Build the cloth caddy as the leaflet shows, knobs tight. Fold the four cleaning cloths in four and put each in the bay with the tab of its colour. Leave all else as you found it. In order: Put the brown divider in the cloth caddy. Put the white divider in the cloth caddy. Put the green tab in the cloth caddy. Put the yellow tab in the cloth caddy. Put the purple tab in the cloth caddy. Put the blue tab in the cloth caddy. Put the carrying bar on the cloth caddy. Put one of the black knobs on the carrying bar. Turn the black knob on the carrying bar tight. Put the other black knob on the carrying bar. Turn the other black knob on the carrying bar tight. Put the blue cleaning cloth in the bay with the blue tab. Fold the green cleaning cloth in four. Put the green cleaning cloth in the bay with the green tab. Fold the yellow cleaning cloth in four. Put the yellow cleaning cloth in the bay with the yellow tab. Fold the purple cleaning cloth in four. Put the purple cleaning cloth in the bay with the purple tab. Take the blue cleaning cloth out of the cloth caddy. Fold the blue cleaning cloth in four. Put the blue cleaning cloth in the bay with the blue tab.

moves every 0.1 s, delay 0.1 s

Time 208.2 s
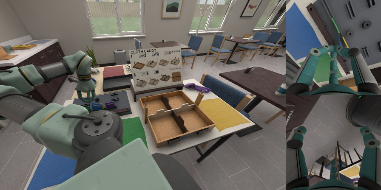C539 R619577185500600500447500585142t500418647i571541647m429541647e579502129 L418600357480598494471500596000t500508645i506498645m495498645e386545303 E558540

L553496503t500498501i498500501m502500501
L553496503t500496501e520508545
L553496503t500495498i494503497m506503497
L552496503500500500500t500489494i486508491m514508491
L539497502t500491495i488507493m512507493
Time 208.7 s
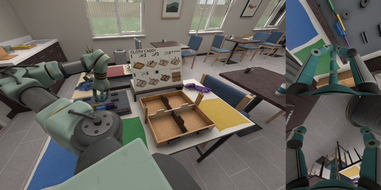C539 R619577185500600500447500585142t500418647i571541647m429541647e579502129 L438599358480598494471500596000t500508647i506496647m494496648e392546319 E558540

Lt500496498i493504497m507504497
hold
Li494504497m506504497
Lm506504496
hold
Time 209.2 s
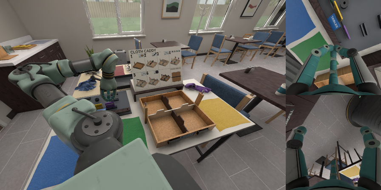C539 R618577184500600500447500585142t500418647i571541647m429541647e579502129 L446599359480598494471500596000t500508647i506497648m494497648e397548327 E558540

hold
hold
L493500499
L485501499t500498498i497502497m503502497
L473503499t500505499i505498499m495498499
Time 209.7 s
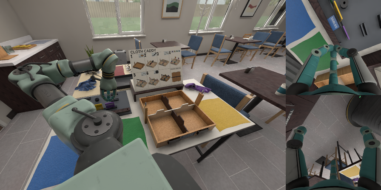C539 R619577185500600500447500585142t500418647i571541647m429541647e579502129 L445599359480598494471500596000t500508647i506497648m494497647e396547326 E558540

L465504500t500512499i512494499m488494499
L457506500t500512500i512493500m488493500
L452507501
L448508501e483500464
L446508501
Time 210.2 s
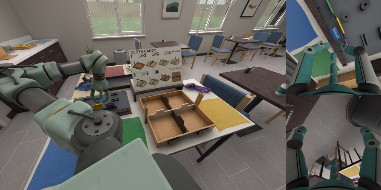C539 R619577185500600500447500585142t500418647i571541647m429541647e579502129 L430602359480598494471500596026t500521647i518490647m481490647e390546315 E558540

L445508501
L446509501i499500500m501500500
L449510500
L454513500
L463516500e494508482
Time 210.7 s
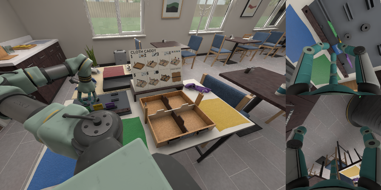C539 R619577185500600500447500585142t500418647i571541647m429541647e579502129 L410606360480598494471500596026t500521647i518490647m482490647e386546303 E558540

L473520500e495514487
L482524499
L487525499
L491525499
L493524498
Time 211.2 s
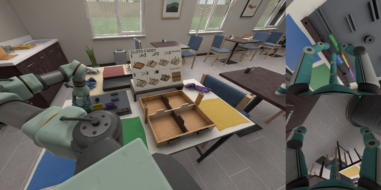C540 R622576181500600500447500585142t500418647i571541647m429541647e582501125 L407614358480598494472500596026t500521647i518490647m482490647e389550298 E558540

L495522498
L496520498
L497516499
L497513499
L498508499
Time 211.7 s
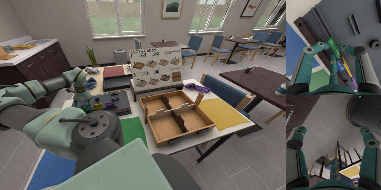C539 R619577185500600500447500585142t500418647i571541647m429541647e579502129 L401622360480598494471500596026t500521647i518490647m482490647e385555300 E558540

hold
hold
hold
hold
hold
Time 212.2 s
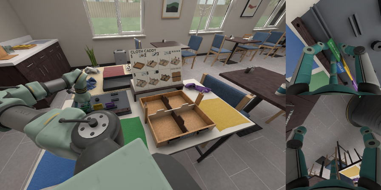C539 R619577185500600500447500585142t500418647i571541647m429541647e579502129 L401623360480598494471500596026t500521647i518490647m482490647e385556300 E558540

Lt500495500i496502500m504502500
Li495502500m505502500
Lt500494500i495503500m505502500
Lt500494500i495503500m505503500
Lt500495500i495503500m505503500
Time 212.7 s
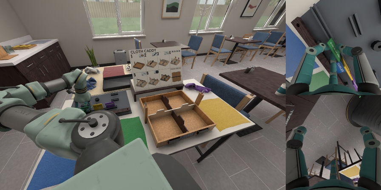C539 R619577185500600500447500585142t500418647i571541647m429541647e579502129 L401623360480598494471500596014t500515647i513493647m487492647e385556300 E558540

Lt500494500i495503500m505503500
Lt500499500i494503500m505503500
Li499501499m505504499
Lt500500499m506504499
Lt500489495i490507494m509506494
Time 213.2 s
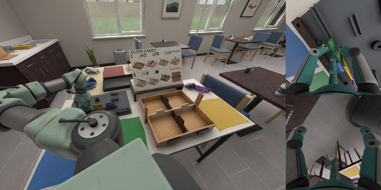C539 R619577185500600500447500585142t500418647i571541647m429541647e579502129 L401623360480598494471500596006t500513648i509494647m492495648e385556300 E558540

Lt500481490i480512486m519512485
Lt500476486i473516479m525516478
Li475515480
Li476515481m523515480
hold
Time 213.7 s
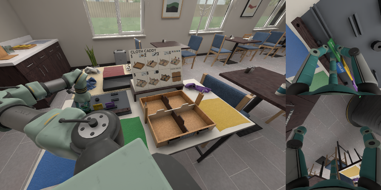C539 R619577185500600500447500585142t500418647i571541647m429541647e579502129 L401623360480598494471500596000t500511647i505496646m495495646e385556300 E558540

hold
hold
hold
L500497499
L500494499
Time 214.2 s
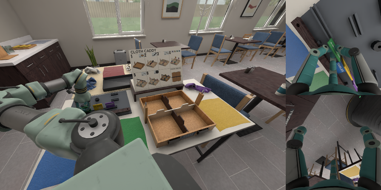C539 R619577185500600500447500585142t500418647i571541647m429541647e579502129 L401623360480598494471500596000t500511647i505496646m495495646e385556300 E558540

L500491499
L499489499
L500486499e500496500
L500483499
L501479499
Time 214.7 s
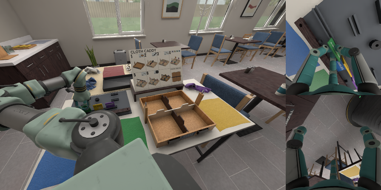C539 R619577185500600500447500585142t500418647i571541647m429541647e579502129 L401619360480598494471500596000t500511647i505496646m495495646e385554299 E558540

L502476499
L503473499
L503472500
L504473499
L506475500
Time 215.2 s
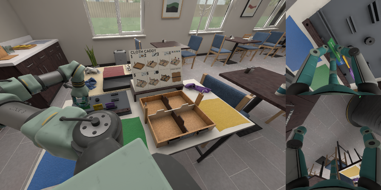C539 R619577185500600500447500585142t500418647i571541647m429541647e579502129 L402612360480598494471500596000t500511647i505496646m495495646e385550299 E558540

L511479499
L516484500
L521489500e503498510
L524493500
L526496500
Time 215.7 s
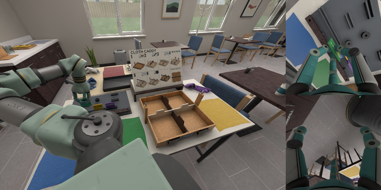C539 R619577185500600500447500585142t500418647i571541647m429541647e579502129 L408605360480598494471500596000t500511647i505496646m495495646e386546302 E558540

L527497499
L528498500
L528498499
L528498500
L528498500
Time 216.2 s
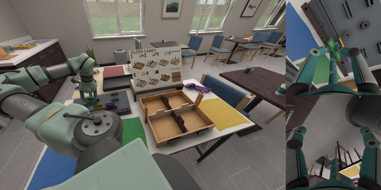C539 R619577185500600500447500585142t500418647i571541647m429541647e579502129 L418604360480598494471500596000t500511647i505496646m495495646e387546307 E558540

L528498500e506506518
L528498499
L528498499
L527498499
L527498500
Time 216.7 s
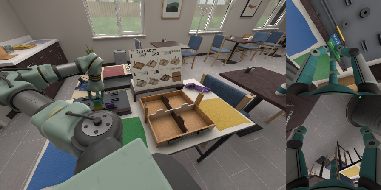C540 R621576181500600500447500585142t500418647i571541647m429541647e581501125 L433603358480598494472500596000t500511647i505496646m495495646e394546313 E558540

L527498500
L526498500
L523498499
L519498499
L515498499
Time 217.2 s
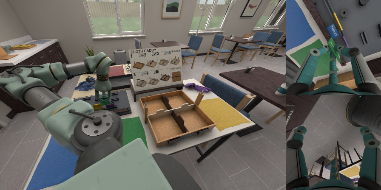C540 R621576180500600500447500585142t500418647i571541647m429541647e581501125 L442602358480598494472500596000t500511647i505496646m495495646e397547319 E558540

L510498499
hold
hold
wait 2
L503499500
L508499501
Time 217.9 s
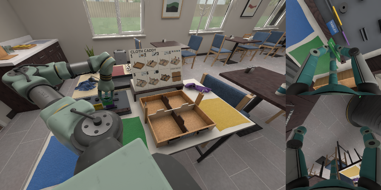C540 R621576180500600500447500585142t500418647i571541647m429541647e581501125 L446602358480598494472500596000t500511647i505496646m495495646e399547322 E558540

L514499502
L519498503e511505518
L524498503e514507522
L527497504
L529498504
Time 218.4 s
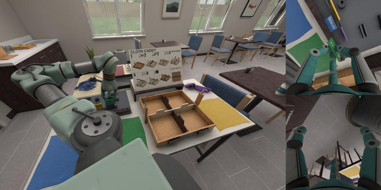C540 R621576181500600500447500585142t500418647i571541647m429541647e581501125 L452602359480598494472500596000t500511647i505496646m495495646e403549329 E558540

L530498504
L531498504
L531497505
L531497505
L531497505
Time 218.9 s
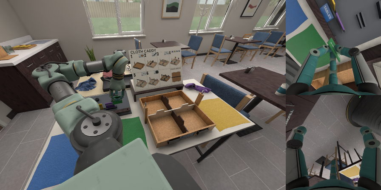C539 R619577185500600500447500585142t500418647i571541647m429541647e579502129 L459603364480598494471500596000t500511647i505496646m495495646e407551341 E558540

L531498504
L531498504
L531497504
L531497504
L531497504
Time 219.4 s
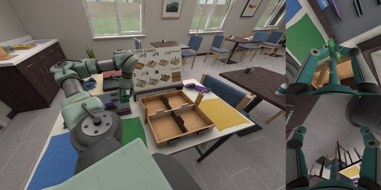C539 R618577184500600500447500585142t500418647i571541647m429541647e579502128 L471602366480598494471500596000t500511647i505496646m495495646e417552349 E558540

L531498505
L531498505
L531498505
L531497504
L531497504
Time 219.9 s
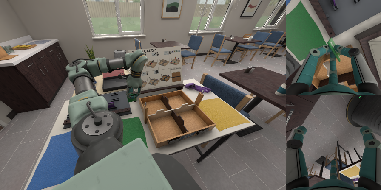C539 R618577184500600500447500585142t500418647i571541647m429541647e579502128 L482602368480598494471500596000t500511647i505496646m495495646e425553355 E558540

L531497504
L531497504
L531498505
L531497504
L531498504
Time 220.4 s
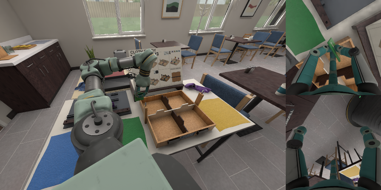C539 R618577184500600500447500585142t500418647i571541647m429541647e578502128 L493601369480598494471500596000t500511647i505496646m495495646e437555361 E558540

L531497503
Re501500501 L531498501e531499510
L530498498e531497510
Re501500501 L530498495e530494508
L530497493e530493506
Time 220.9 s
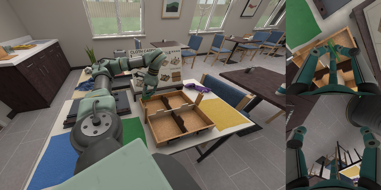C541 R621572183500600500447500585142t500418647i571541647m429541647e581498127 L508596369480598494471500596000t500511647i505496646m495495646e453551364 E558540

L530498491e530494506
L529498489e529494505
L529498488e531496505
Re501498501 L529498489e530496504
L530498489
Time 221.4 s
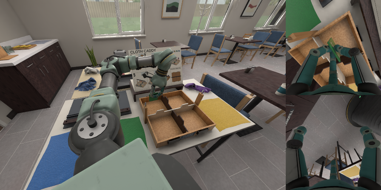C539 R618577184500600500447500585142t500418647i571541647m429541647e578502128 L517601368480598494471500596000t500511647i505496646m495495646e459554368 E558540

L530498489
L530498489
L529498488
L529498488
L528499487
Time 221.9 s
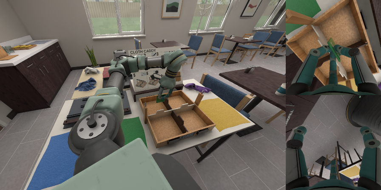C539 R618577184500600500447500585142t500418647i571541647m429541647e578502128 L529601364480598494471500596000t500511647i505496646m495495646e472553369 E558540

Re501500502 L528499485e530496499
L526499483
L525499482
L524499481
L524500480
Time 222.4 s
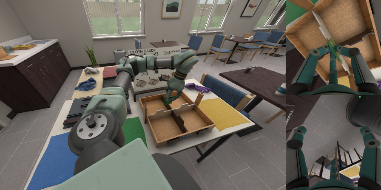C539 R618577184500600500447500585142t500418647i571541647m429541647e578502128 L539601359480598494471500596000t500511647i505496646m495495646e481552368 E558540

L524500479
L524500479
L524500479
L524500479
L524500479
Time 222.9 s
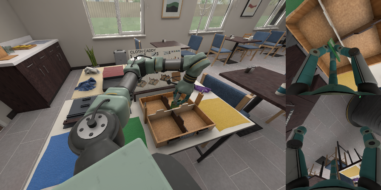C539 R618577184500600500447500585142t500418647i571541647m429541647e578502128 L548601351480598494471500596000t500511647i505496646m495495646e491553367 E558540

L524500479
L524500480
L524500480
L524500480
L524500479
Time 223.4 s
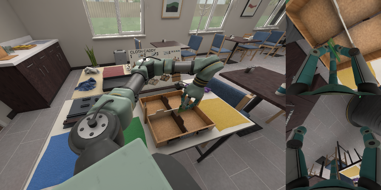C539 R618577184500600500447500585142t500418647i571541647m429541647e577502128 L558601344480598494471500596000t500511647i505496646m495495646e502554364 E558540

L523500479
L523500479
L523500480
L523500480
L522501480
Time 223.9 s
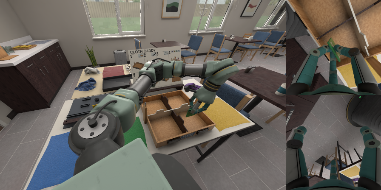C539 R618577184500600500447500585142t500418647i571541647m429541647e577502128 L568602335480598494471500596000t500511647i505496646m495495646e514555359 E558540

L521501480
L519502480
L518502480
L516503481
L515504481
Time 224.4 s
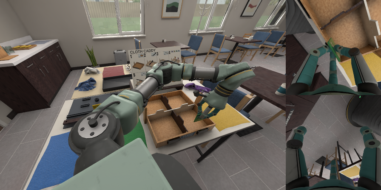C540 R617576183500600500447500585142t500418647i571541647m429541647e576501127 L575602326480598494472500596000t500511647i505496646m495495646e522555353 E558540

L513505482
L511506485
L508507488
L505509492
L502510496
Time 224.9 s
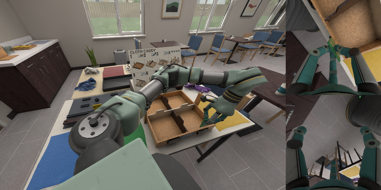C540 R617576183500600500447500585142t500418647i571541647m429541647e576501127 L580604321480598494472500596000t500511647i505496646m495495646e527556350 E558540

L501509498
L500507499
L499504500
hold
hold
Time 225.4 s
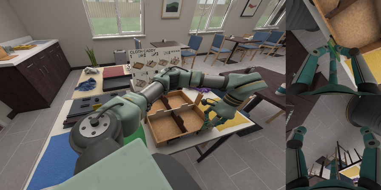C540 R617576183500600500447500585142t500418647i571541647m429541647e576501127 L581608320480598494472500596000t500511647i505496646m495495646e528559349 E558540

hold
hold
hold
L498499500
L497499501
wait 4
